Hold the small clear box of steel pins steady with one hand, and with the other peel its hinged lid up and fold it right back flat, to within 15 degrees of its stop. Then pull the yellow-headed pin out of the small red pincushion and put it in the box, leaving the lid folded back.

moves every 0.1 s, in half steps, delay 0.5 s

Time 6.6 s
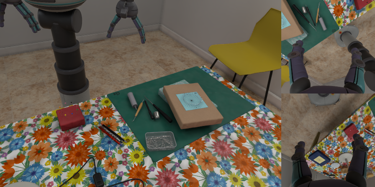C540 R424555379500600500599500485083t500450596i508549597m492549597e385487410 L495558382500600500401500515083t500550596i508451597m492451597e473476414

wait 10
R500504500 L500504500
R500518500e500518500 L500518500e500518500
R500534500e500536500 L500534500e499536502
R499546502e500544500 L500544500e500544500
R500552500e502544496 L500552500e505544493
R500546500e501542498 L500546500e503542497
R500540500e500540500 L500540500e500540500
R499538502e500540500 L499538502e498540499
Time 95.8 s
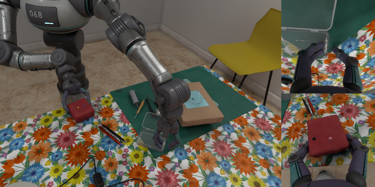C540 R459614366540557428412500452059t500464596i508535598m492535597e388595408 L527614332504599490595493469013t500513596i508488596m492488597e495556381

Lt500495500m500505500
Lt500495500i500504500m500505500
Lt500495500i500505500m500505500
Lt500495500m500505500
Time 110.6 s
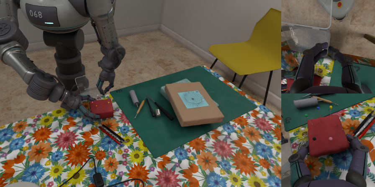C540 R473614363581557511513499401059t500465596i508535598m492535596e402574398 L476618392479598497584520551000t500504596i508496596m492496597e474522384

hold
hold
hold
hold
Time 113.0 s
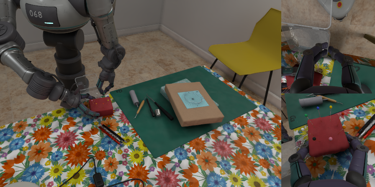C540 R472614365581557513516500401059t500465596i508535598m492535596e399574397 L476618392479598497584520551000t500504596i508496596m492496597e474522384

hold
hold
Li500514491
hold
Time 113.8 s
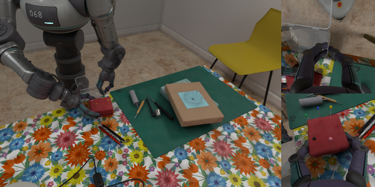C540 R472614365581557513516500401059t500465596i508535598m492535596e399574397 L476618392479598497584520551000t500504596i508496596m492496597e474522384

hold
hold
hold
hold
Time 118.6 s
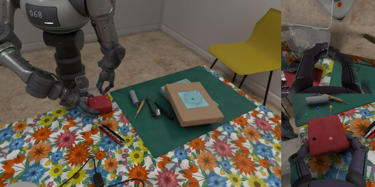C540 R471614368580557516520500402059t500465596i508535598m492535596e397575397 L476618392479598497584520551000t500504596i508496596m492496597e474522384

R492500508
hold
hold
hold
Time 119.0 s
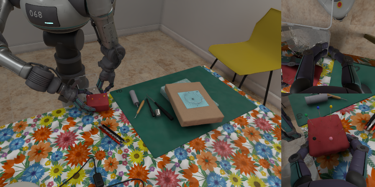C540 R468614371582557507508499400059t500465596i508535598m492535596e387575394 L476618392479598497584520551000t500504596i508496596m492496597e474522384

hold
hold
hold
hold
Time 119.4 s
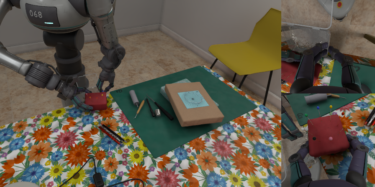C540 R467614373582557503504500400059t500465596i508535598m492535596e384572393 L476618392479598497584520551000t500504596i508496596m492496597e474522384

hold
hold
hold
hold
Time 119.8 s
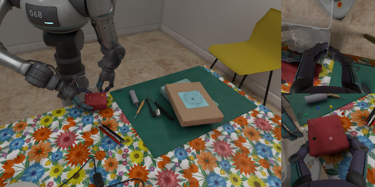C540 R467614373582557503504500400059t500465596i508535598m492535596e384572393 L476618392479598497584520551000t500504596i508496596m492496597e474522384

hold
hold
hold
hold
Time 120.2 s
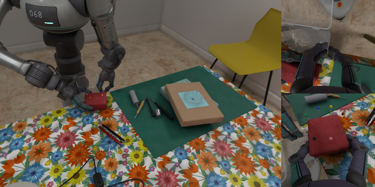C540 R467614373582557503504500400059t500465596i508535598m492535596e384572393 L476618392479598497584520551000t500504596i508496596m492496597e474522384

hold
hold
hold
hold
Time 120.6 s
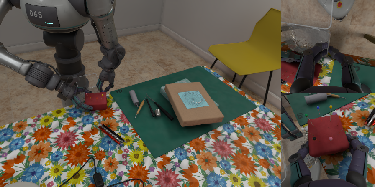C540 R467614373582557503504500400059t500465596i508535598m492535596e384572393 L476618392479598497584520551000t500504596i508496596m492496597e474522384

Li500513493m500515492
hold
hold
hold
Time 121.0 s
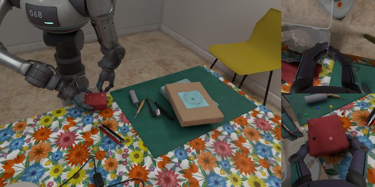C540 R467614373582557503504500400059t500465596i508535598m492535596e384572393 L476618392479598497584520551000t500504596i508496596m492496597e474522384

hold
hold
hold
hold
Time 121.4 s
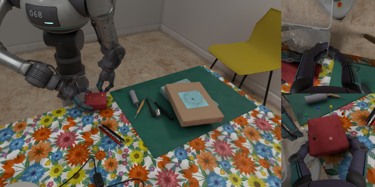C540 R467614373582557503504500400059t500465596i508535598m492535596e384572393 L476618392479598497584520551000t500504596i508496596m492496597e474522384

hold
hold
hold
hold
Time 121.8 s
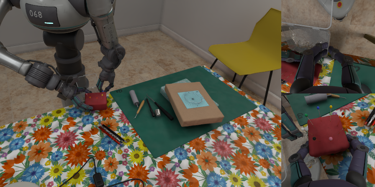C540 R467614373582557503504500400059t500465596i508535598m492535596e384572393 L476618392479598497584520551000t500504596i508496596m492496597e474522384

hold
hold
hold
hold
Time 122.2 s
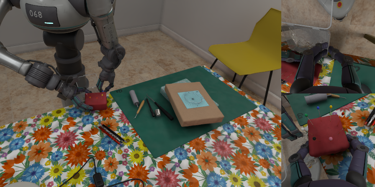C540 R467614373582557503504500400059t500465596i508535598m492535596e384572393 L476618392479598497584520551000t500504596i508496596m492496597e474522384

hold
R506500492500496500500
R509498484500492500500
R514498482500490500500
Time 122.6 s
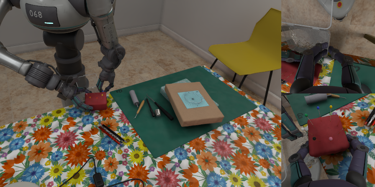C540 R467614373582557503504500400059t500465596i508535598m492535596e384572393 L476618392479598497584520551000t500504596i508496596m492496597e474522384

R517498485500488500500
R520498493500486500500
R522500499500486500500
R523502503500488500500
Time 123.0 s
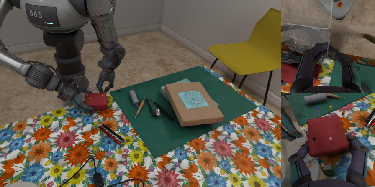C540 R468614371582557504506500400059t500465596i508535598m492535596e385573394 L476618392479598497584520551000t500504596i508496596m492496597e474522384

R519502506500492500500
R511500505500496500500
R503500503500498500500
hold
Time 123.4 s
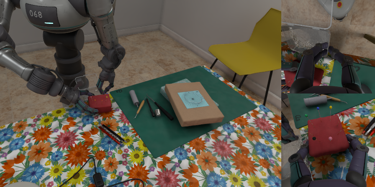C540 R471614369581557512515500401059t500465596i508535598m492535596e392575395 L476618392479598497584520551000t500504596i508496596m492496597e474522384

hold
L504500502
L506500502498500499500
L509500504497500497500
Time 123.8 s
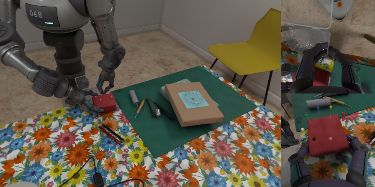C540 R475614370580557517520500402059t500465596i508535598m492535596e399575397 L476618392479598497584520551000t500504596i508496596m492496597e474522384

L512500507497500497500
L514500508496500498500i500512493m500516490
L514500508496500498500
L513500505496500498500
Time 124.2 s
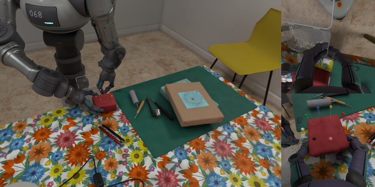C540 R475614370580557517521500402059t500465596i508535598m492535596e399575397 L476618392479598496584520551000t500504596i508496596m492496597e474523384

L509500504
hold
hold
hold
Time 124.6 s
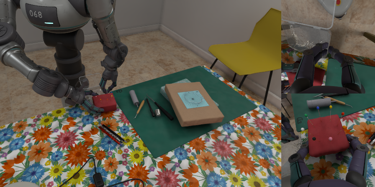C540 R475614370580557517521500402059t500465596i508535598m492535596e399575397 L478618393481598494584520550000t500504596i508496596m492496597e473524383

hold
hold
L499500497500496500500
L499502497500492500500
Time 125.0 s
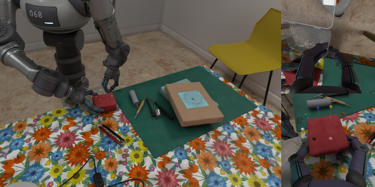C540 R475614370580557517521500402059t500465596i508535598m492535596e399575397 L480618394482598493584520550000t500504596i508496596m492496597e474525383

L497502497500492500500
L497500497500492500500
L499500497
hold
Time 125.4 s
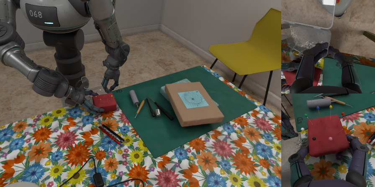C540 R475614370580557517521500402059t500465596i508535598m492535596e399575397 L480618394482598493584519550000t500504596i508496596m492496597e474525383

hold
R496500505500508500500
R490500509500518500500
R486500513500520500500
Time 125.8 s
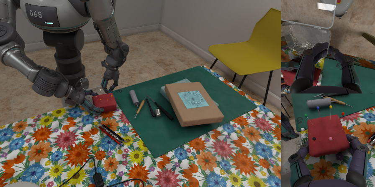C540 R475614370580557517521500402059t500465596i508535598m492535596e399575397 L479619394482598492581519555000t500505596i508497596m492496597e473525382

R486500518500516500500
R486500522
R488502523500498500500
R495502513500492500500
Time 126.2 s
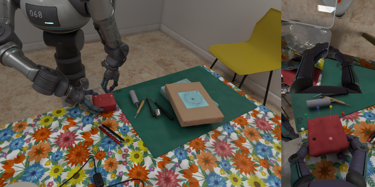C540 R474614371581557513516500401059t500465596i508535598m492535596e397575397 L479619394482598492581519555000t500505596i508497596m492496597e473525382

R498500504500488500500
hold
hold
hold
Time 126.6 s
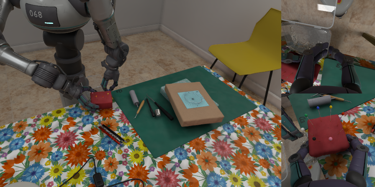C540 R471614375582557506508500400059t500465596i508535598m492535596e388574394 L479619394482598492581519555000t500505596i508497596m492496597e473525382

hold
R502500501
Re501516507
R501498498500508500500
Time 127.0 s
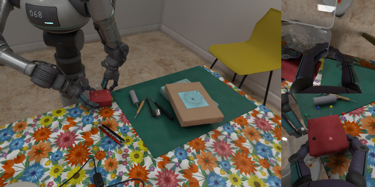C540 R470614376581557511513499401059t500465596i508535598m492535596e387575394 L479619394482598492581519555000t500505596i508497596m492496597e473525382

R500496494500524500500
R499492491500534500500
R498492488500536500500e497450481 Li500511494m500515491
R496494490500534500500e498464488
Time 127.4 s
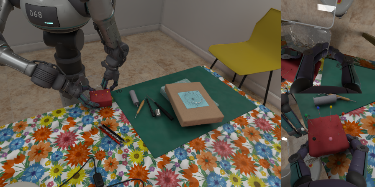C540 R471614376581557511513500401059t500465596i508535598m492535596e387575394 L479619394482598492581519555000t500505596i508497596m492496597e473525382

R494496489503532499500e492500499
R490498483503534499500e483536510
R486500477500536500500
R483500473498538499500
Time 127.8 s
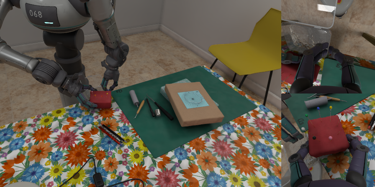C540 R471613374582558496495499400059t500465596i508535598m492535596e386572393 L479619394482598492581519555000t500505596i508497596m492496597e473525382

R479498474498538499500
R473498476500536500500
R472500475500536500500
R471500477500536500500
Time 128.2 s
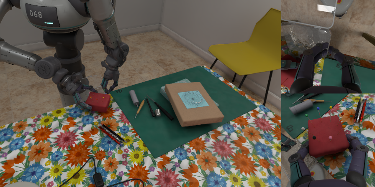C540 R469612371578558476471500404059t500465596i508535598m492535596e384571393 L479619394482598492581519555000t500505596i508497596m492496597e473525382

R472500479500536500500
R473500482498536499500
R477500484498536499500e506524516
R479502487500534500500e513522514
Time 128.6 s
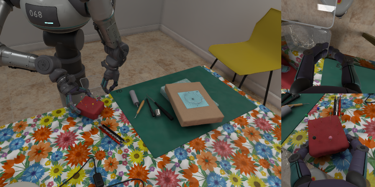C540 R464612365569557456446500416059t500465596i508535598m492535596e381580397 L479619394482598492581519555000t500505596i508497596m492496597e473525382

R485504489500534500500e519518512
R491504492500536500500e525514513
R495504496500536500500e531512513
R496504498500528500500
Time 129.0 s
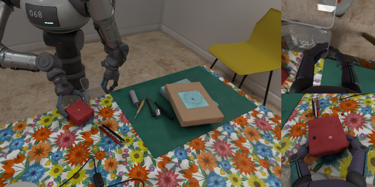C540 R457612361554557438425500434059t500465596i508535598m492535596e380585399 L479619394482598492581519555000t500505596i508497596m492496597e473525382

R498504499500514500500
hold
hold
hold
